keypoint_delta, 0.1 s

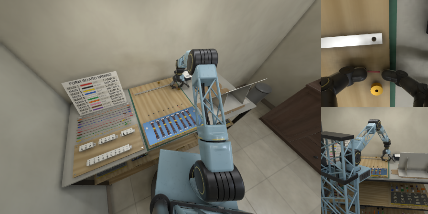R 179 815 861, 0 100 0, 97 0 26, 27, tips 0 -26 158, 30 123 159, 0 24 160, -30 124 157. Base. Head 7 54. Camera 827, 0 81 59, 100 0 0

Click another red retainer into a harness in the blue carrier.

R500501500508499502492499498t500504500i500502498m500495500r500500500 B500500500
